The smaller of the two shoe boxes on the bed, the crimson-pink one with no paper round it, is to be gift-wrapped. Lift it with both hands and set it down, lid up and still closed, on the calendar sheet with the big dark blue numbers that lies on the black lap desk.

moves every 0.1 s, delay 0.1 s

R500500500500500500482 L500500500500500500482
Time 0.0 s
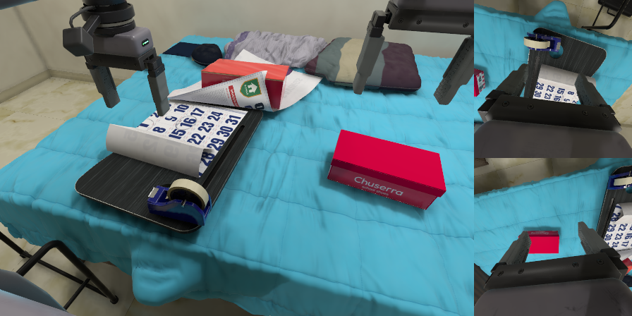C543 R558539325500600499403501526094e594495264 L456558347500600499403500526094e402513302

R501500502501502500500 L502501501501503500500
R503501504502506500500 L506501503502507500500
R505501508503512501500 L512502505505513499500
R507502511505516502500 L517503507507519499500
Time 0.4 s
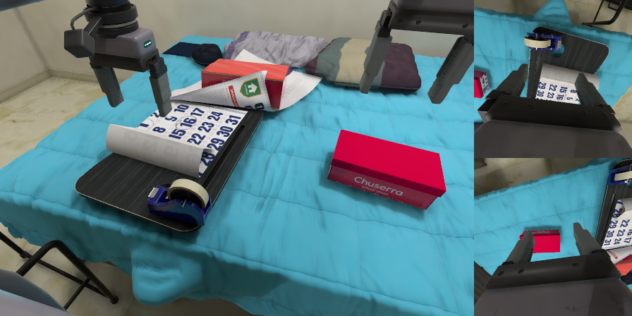C543 R559539327500600502406499535076e594495264 L459559348501600503407500536076e403514303

R509502514506520502500 L521504509508525500500
R512502516507524503500 L525504511510529501500
R513502518508527504500 L528504511511532501500e511499506
R513503518508527504500 L528504510512533502500
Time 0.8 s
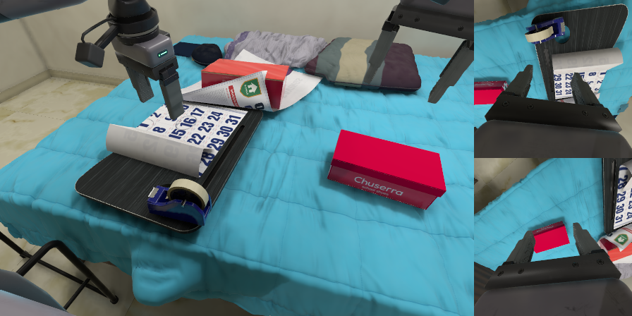C543 R563540333498599512423491563076e597496263 L469560352504599516428492569076e407514305

R513503517507527504500 L528503510512532503500
R513502517506527505500 L528503510512532503500
R514502516506527506500e503499497 L529503510512532504500
R514502516507526507500e504499497 L529503509513532505500
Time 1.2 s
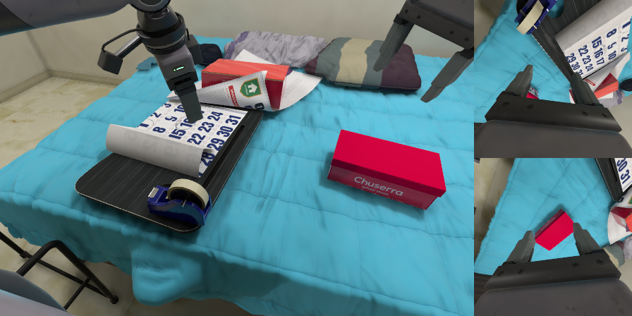C543 R569541340498598522454480587076e598496262 L481562357510595529468475591076e412515308

R515502516507526507500e504500497 L529502508513531506500
R515503516506526507500 L528502507513531506500
R514503515506526508500 L528502507513531507500e511500504
R515503515506526508500 L529502506514531507500e511500504
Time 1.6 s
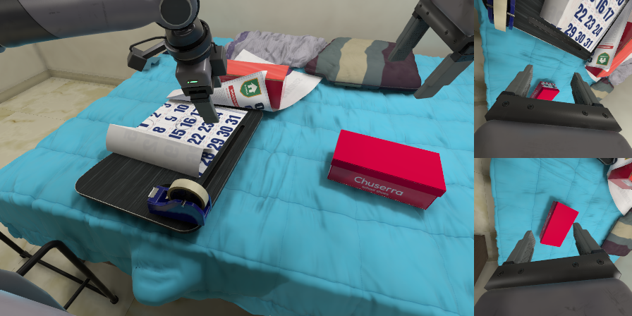C543 R575542347498595532492468594076e599496261 L493563360518590541514457589076e417515310

R516503514505526508500 L529501506515530507500e512500504
R515503514505526508500 L529501505515530508500
R515504514505525509500 L529501504515530509500
R516503514506525509500 L529501504515529509500
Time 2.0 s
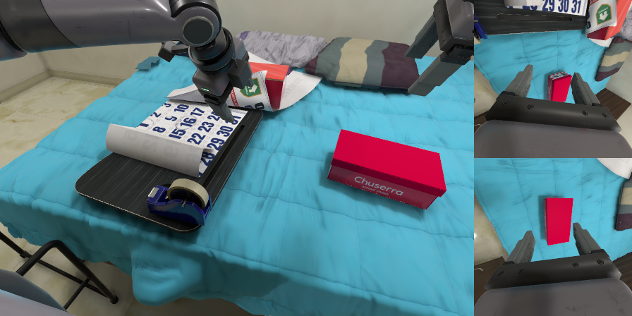C543 R581544353501592539531463587076e600498262 L505563362528582549554444563076e422516312

R517504514505525509500 L529501503516529509500
R516504513505525510500 L530501502517529509500
R517504512505525510500 L530501502517528509500e512501503
R518505512505525510500 L530501501518528509500e512498502
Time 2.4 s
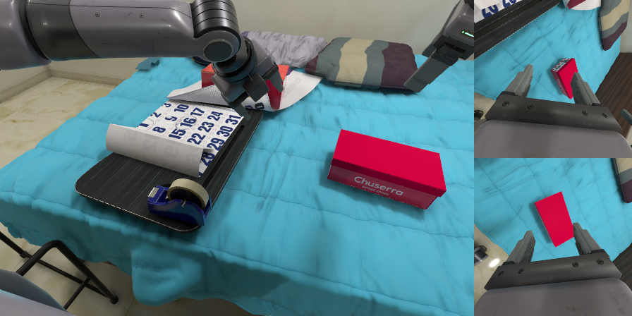C543 R589546359504589546569465563076e600500263 L520564363541574554582444514076e428517314

R517504512505525510500 L529500500519528509500
R517505512505525510500 L529500499519527509500
R517505511505525510500 L530500498519527509500
R518506511505524510500 L530500498520526509500
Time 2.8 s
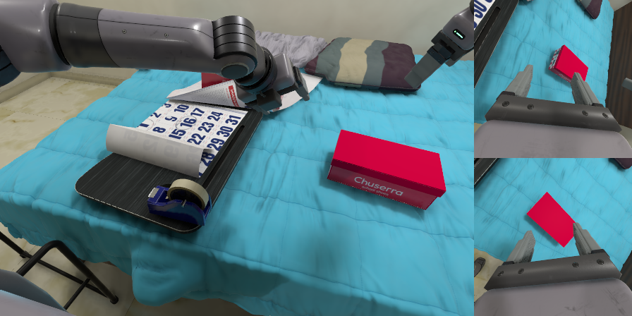C543 R596548364508587549589472535076e600502265 L531564363552566555585456472076e434517315

R518506510505524510500 L530499497521526509500
R519507510505524510500 L530499496522526509500
R519507509505524510500 L529500495522525508500
R519506509506525510500e501513506 L529500495523525508500
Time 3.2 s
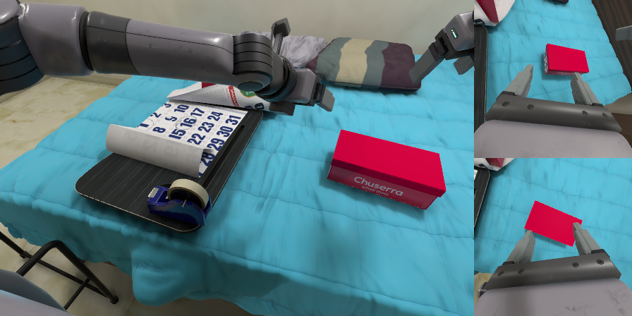C543 R605551368514584552599486495076e599505267 L545564361566555551568486428076e440518315

R516506508505523509500e500514507 L526500495521522507500
R515506507504519508500 L523499495519519506500
R511504505504515506500 L518500496515515504500
R509504504503511505500 L513500496512511503500
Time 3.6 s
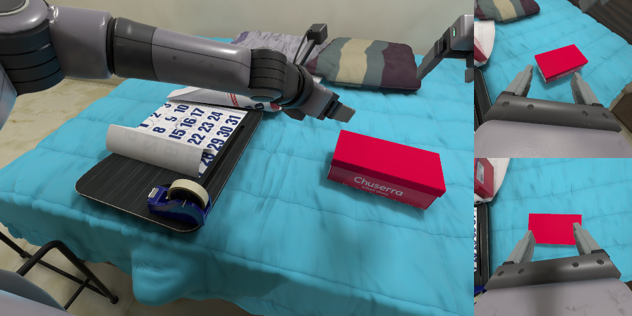C543 R610553371519583553595498468076e598510270 L554564360575548546547511412076e446518315

R506502502502507503500 L508500498507506501500
R502501501
L500500500500501500500
hold
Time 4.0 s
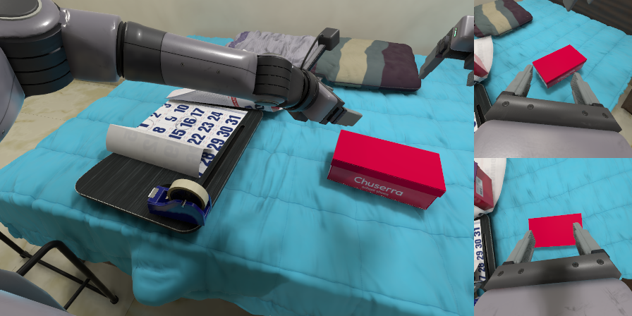C543 R611554371520583553593500464076e598511270 L555564359576547545543515411076e447518315

hold
L500500500
R500502500 L500501500
R500506500e499506501 L500505500e501503499
R501512500e499513501 L500512500e501510499
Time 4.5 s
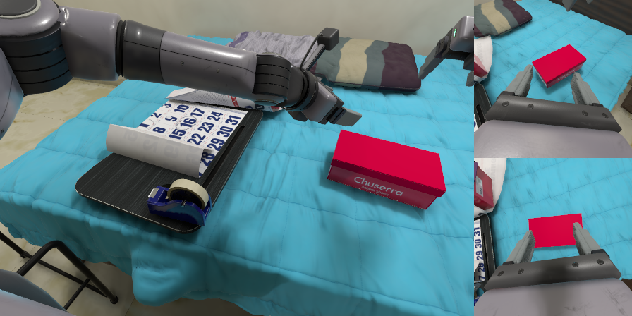C543 R611554371520583553593500465076e598511270 L555564359576547545543515411076e447517315

R500517500e499518501 L500518500e501517499
R500521500e500522500 L500522500e500522500
R500526500e501524500 L500526500e500526501
R500528500e501524500 L500527500e500527501
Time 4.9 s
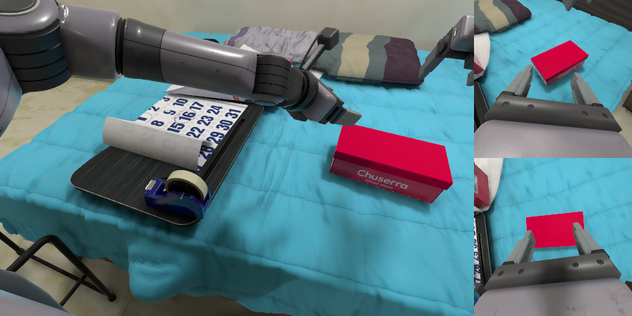C543 R611554371520583553594500465076e598511270 L555564359576547544543515411076e448517315

R500527500e501524500 L500525500e500526501
R500523500e500523500 L500523500e500524500
R500523500e500523500 L500524500e500524500
R500523500e500523500 L500524500e500523500
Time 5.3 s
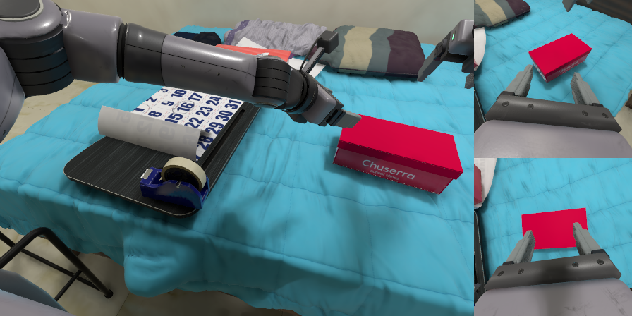C543 R611555371520583553594500465076e598510270 L555565359576547545543515411076e447517315

R500523500e500523500 L500523500e500522500
R500522499e500522500 L500522500e500522500
R500522499e500522500 L500521500e500522500
R500522500e500523500 L500522500e500522500
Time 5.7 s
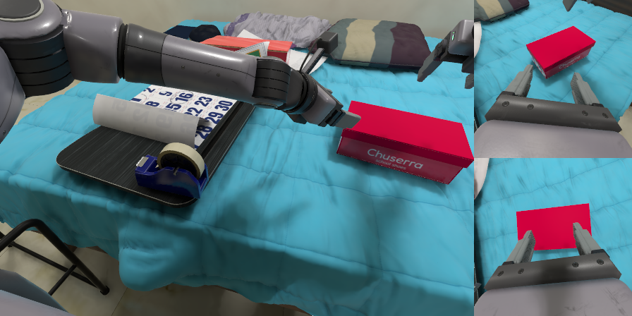C543 R611555371520583553594500465076e598511270 L555565359576547545543515411076e447518315

R500523500e500524501 L500523500e500523500
R500524500e500524501 L500524500e500524500
R500523500e499523501 L500523500e500523500
R500522500e499523501 L500523500e500522500
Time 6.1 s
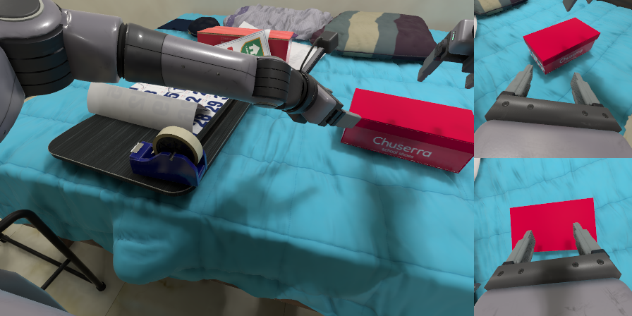C543 R611555371520583553593500465076e598511270 L555565359576547545543515411076e447518315

R500520500e499523501 L500521500e500521499
R500516500e499521501 L500516500e500517499
R500510500e499514501 L500509500e500511499
L500504500e500504500
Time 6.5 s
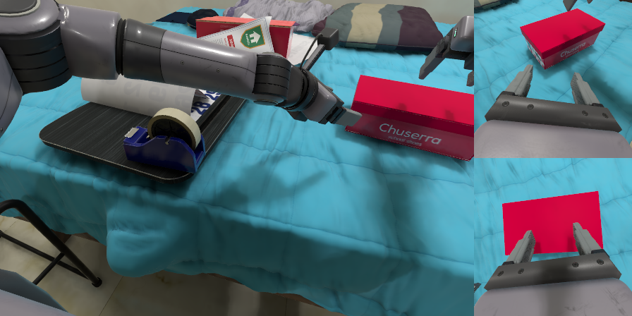C543 R611553371520583553593500465076e598510270 L555563359576547545543515411076e447516315

hold
R500501500 L500501500
hold
hold
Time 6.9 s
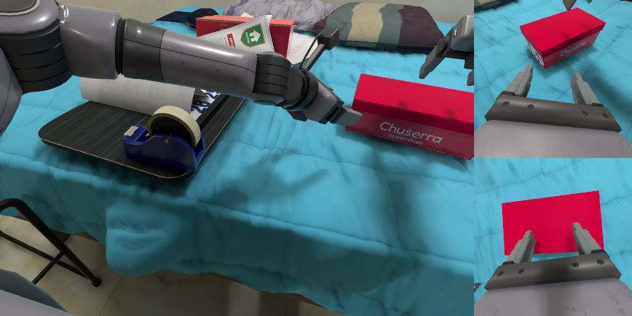C543 R611554371520583553594500465076e598510270 L555564359576547545543515411076e448517315

R501511504
R501523509
R501533513499499500500
R501533513
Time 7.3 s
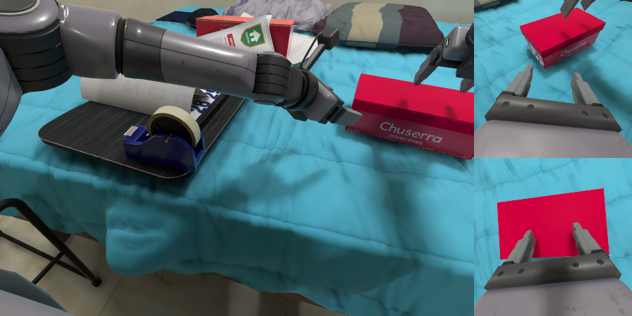C543 R612563375519583552594500465076e595517274 L555564359576547545543515411076e448517315

R500529509
R499523504
R496520500499498500500
R490524498498496501500
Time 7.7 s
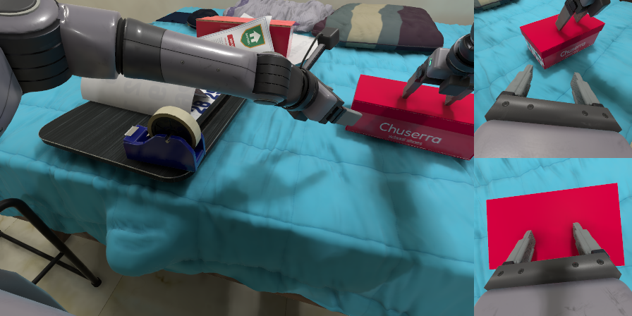C542 R612568377520582553594500465076e593522276 L555563359576547545543516411076e448517315

R480525495496493501500
R468525491494489502500
R461525489492486502500
R458524488492486502500
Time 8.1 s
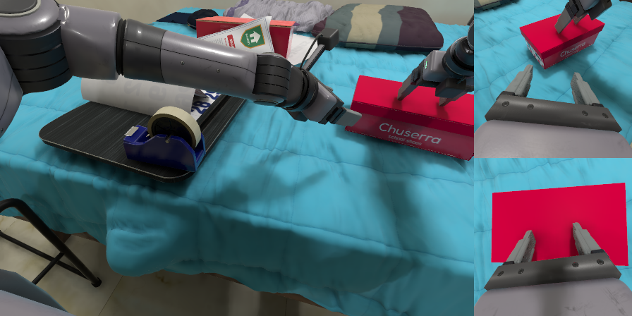C542 R605568375515582555597500474075e597518274 L555564359576547545543515411076e448517315

R462520489492488502500
R470513490493490501500
R481501491495492501500
R492490492497493501500
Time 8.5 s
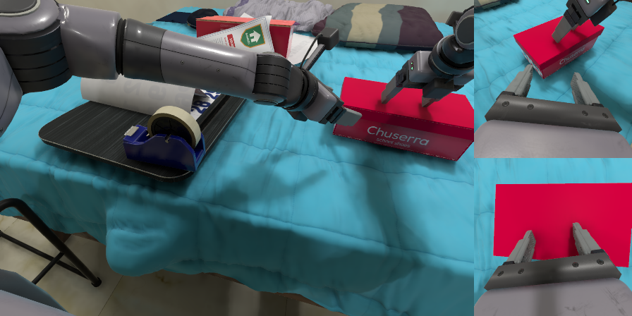C543 R595568372507585552599500487076e598515272 L555564359576547545543515411076e448517315

R506485491502492500500 L500502501
R515485488507490500500 L500502501500499500500
R520493485510488500500 L501504502
R520497484511487500500 L501504502
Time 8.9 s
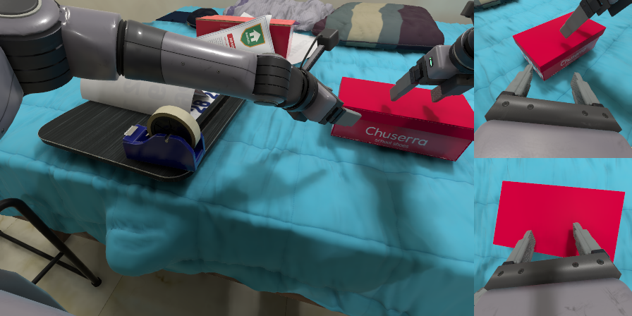C543 R601563366499580560600500503076e609512263 L555565360576547545544515411076e448518315

R521499483511487500500 L500504502500499500500
R521501483511487500500 L500504502
R522502482511486500500 L500504502
R522502482511486500500 L500504502
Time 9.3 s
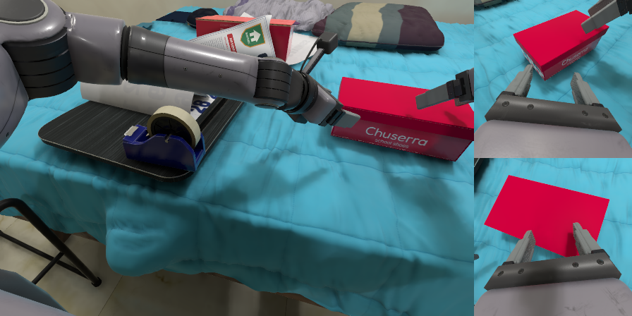C543 R609563360487570570598498520076e623518250 L555566360575547546544515412076e448519315

R522502482511486500500 L500504502500499501500
R522502481512486500500 L500504502
R523502480512485500500 L500504502500499500500
R522502481512485500500 L500504502
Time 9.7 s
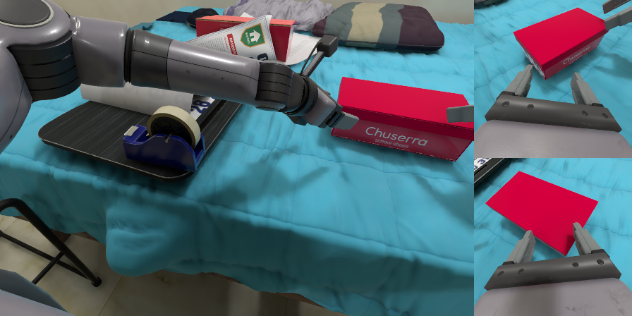C543 R618563352472558577592494539076e631529237 L555568361575548547545516412076e449520315

R522502481511486499500 L500504502500499500500
R521502481511487499500 L500503502
R518501484510488499500 L500503502
R513501488508491500500
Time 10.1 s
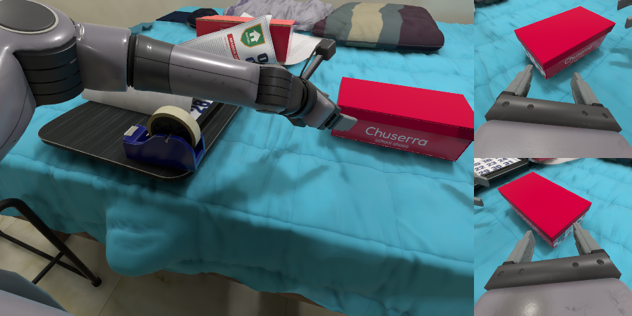C543 R627564344457546578583486554076e634537231 L555569362574547547546516413076e449522316

R506500494505495500500 L500502501
hold
hold
R500501500
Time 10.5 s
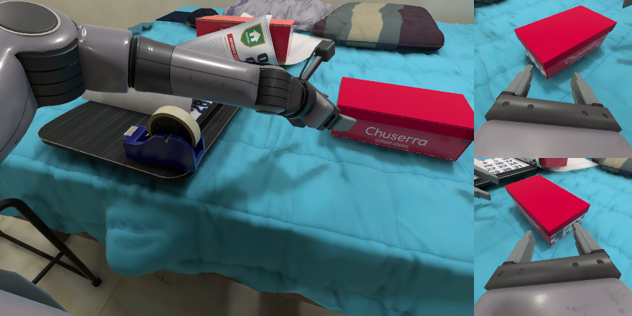C543 R628564342454542578581484557076e634539230 L555569362574548547546516412076e449522316

R500502501 L501501500500499500500
R499510503 L504506504
R498520506499500500500 L508512510500498500500
R497530510499501500500 L512519515500498500500
R496534514 L515523518500498499500
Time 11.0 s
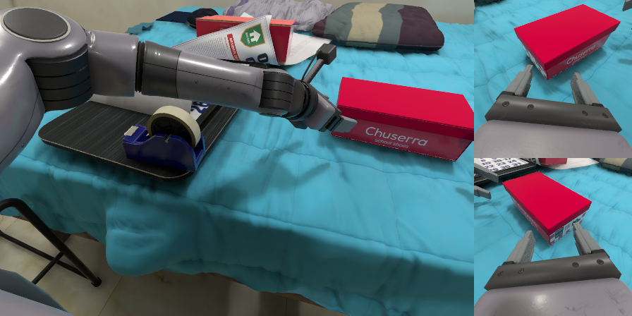C543 R628569344454543578581484557076e633542233 L557573365573548549548516414076e454526315

R493532517500501500500 L516523517500498499500
R490526520e490509521 L515520514
R489518520 L515516511
R489513519 L516513510
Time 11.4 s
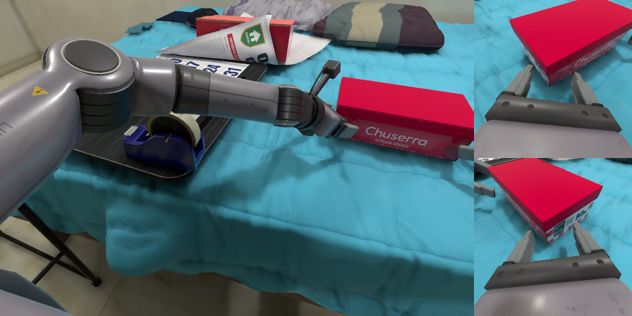C543 R624582352454543578582485556076e629546241 L564582372573547550549515414076e465532313

R489507514 L516506505
R488503509 L514502501e518503492
R485501507 L515501496e514505493
R481500506500498500500 L517501491
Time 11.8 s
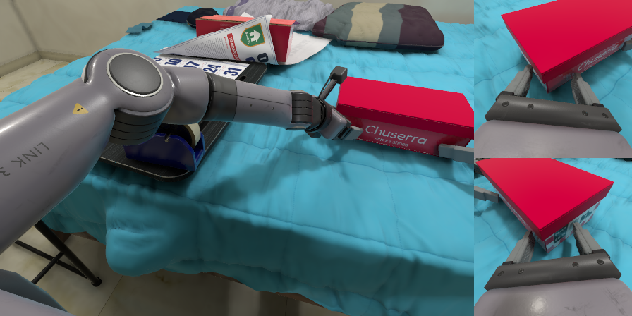C543 R622584357457543580583484554078e627547244 L568585376571547552552516416078e474534310

R481501505 L515501488
hold
L512500485500505500507
hold
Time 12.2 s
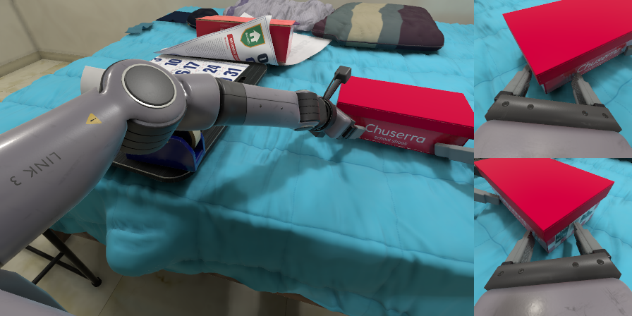C543 R622585357460542581585484551079e628547244 L570585377569547554554516417080e476534309

L511500485500506499500
hold
hold
hold
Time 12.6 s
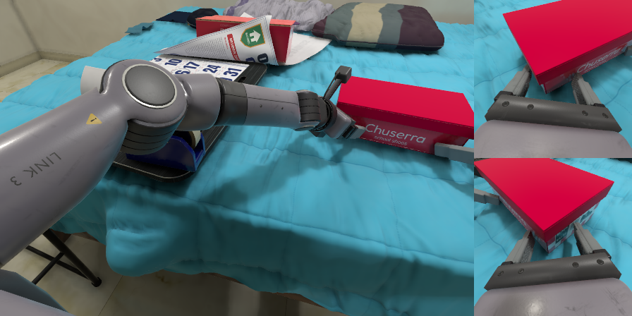C543 R622585357460542581585484550079e628547244 L570585377569547554554516417080e476534309

hold
R482498503500493500493 L511498485500506500490
R482495503 L511495484e499498501
R482487502 L511488484e496496502
R481479502 L511480485e496491502
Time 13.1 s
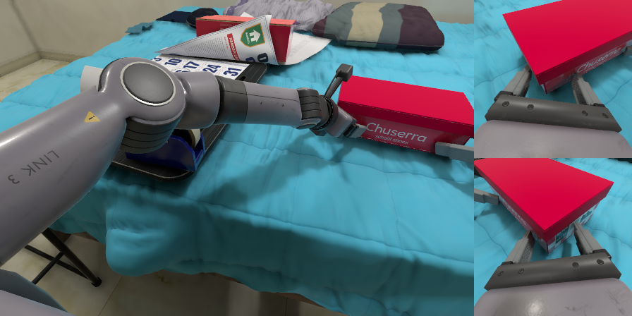C543 R622582357461543581585484550078e628546243 L570583376569548554553515417075e474533309

R479473503 L512473487
R479473503 L513474485501506499497
R479481503 L512482485
hold
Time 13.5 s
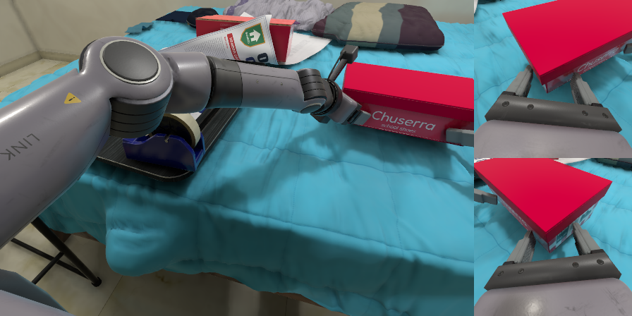C543 R622573357460543581585484550075e629542242 L569574376569548554553516417074e473528310

hold
hold
hold
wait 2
Re496507508 L513499485501506499506
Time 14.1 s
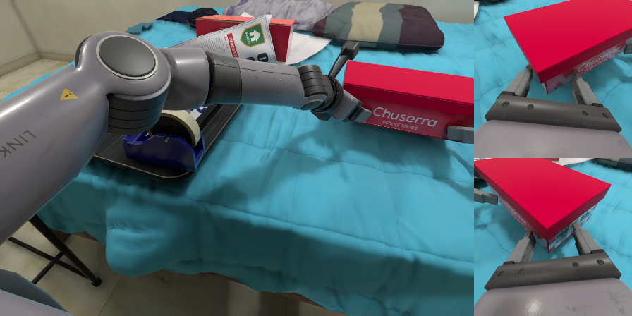C543 R622573357460543581585484550075e629542243 L569574376569548554554516417076e472528310

Re495513507
Re494516506
Re494514507
Re494513508
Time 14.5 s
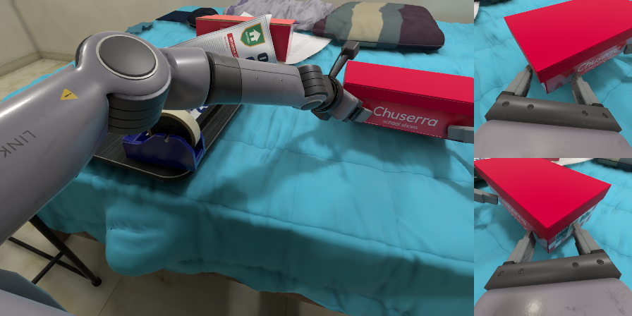C543 R622573357460543581585484550075e628547242 L569574376569548554554516417076e473528310

R475496504e494510508 L508497487
R466490506e494506508 L499491490502506498500
R454485509501493501500e496497510 L487485493503506496500
R442479512e495492512 L475480496504506494500
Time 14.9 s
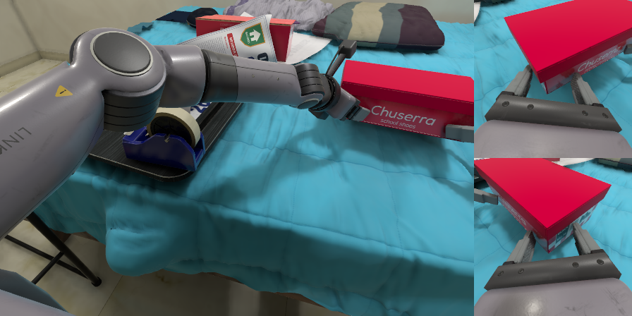C543 R619572358460543581585484550075e628548243 L566572377570546554554516417077e466525312

R434475514502493500507 L468476497504506494500
R431473515502493500500 L465475499504506495500
R431474514 L465474499504506496500
R430474513502493501500 L465475500503506497500
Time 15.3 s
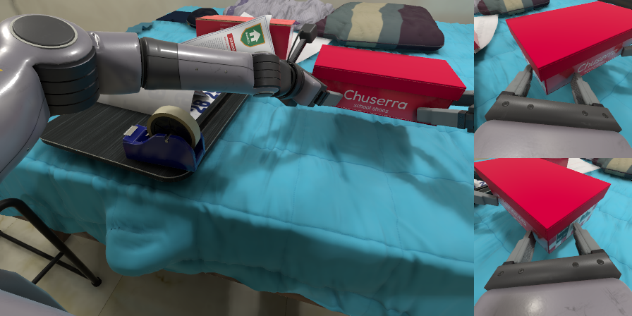C543 R600563363460541582585485550076e626542247 L547563382573539556555516418076e444523316

R429475512 L465474500502507498500
R428478512502494500500 L464477500
R427479512502494500500 L463480500
R426484511 L462485500
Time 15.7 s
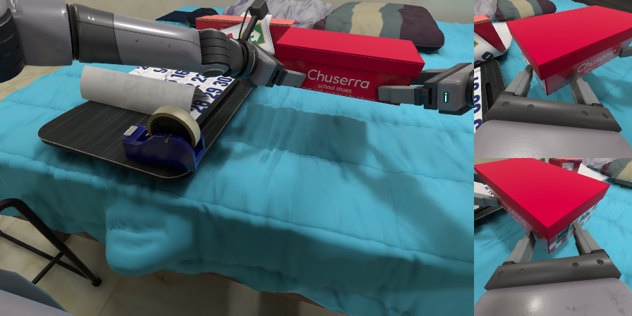C543 R576554369460539583586485549077e621535255 L523554387574537556555516418076e431509312

R426488511503494500500e472483530 L461489501
R425492510503494500500e470485529 L460492501502507500500e479489490
R425494509503494500500e467491529 L461495501e474499493
R425495508e465498529 L461497501e474503494
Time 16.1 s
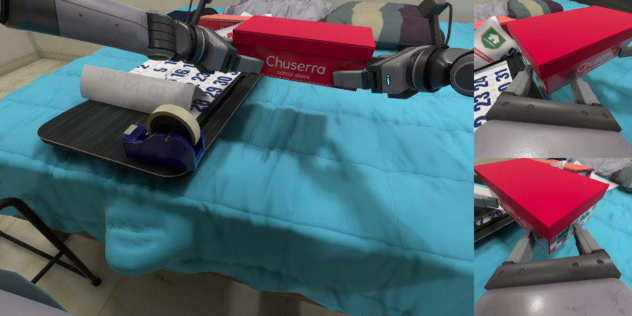C543 R556551374460538583586484549077e611528266 L503551391574536557555516418076e420503306

R425497507503494501500e462503528 L462497500e476505493
R424497506 L461497501500508500500e477507493
R424498506 L461498501e479510494
R425497505503494500500 L461498501500508501500e480512495
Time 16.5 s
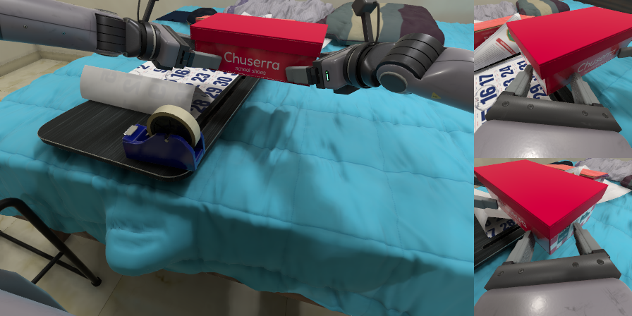C543 R533551378460536584586485548077e596530275 L480551395574536557555516418076e408506303

R425498505 L462498500500508502500e482514496
R426497504503494501500 L462497500e483517497
R426497504 L462498500499509502500e487519499
R426498504503493500500 L462498501499509502500e491521501
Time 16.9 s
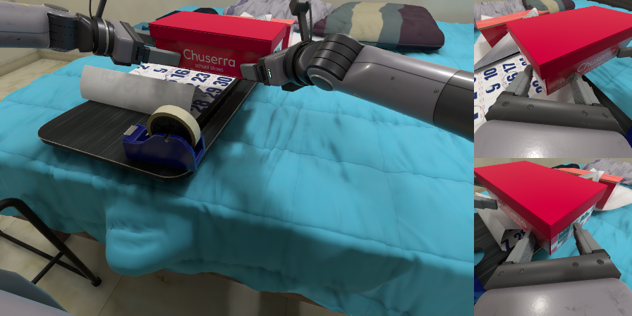C543 R509551382460534585587485547077e577533282 L457551399574538556555516418076e399513300

R431502503503493500500 L468504500499508502500e495522504
R445514499 L482517498e498525506
R461525497502494500500 L499528496499508501500e501527507
R473532495 L510533494e503525508
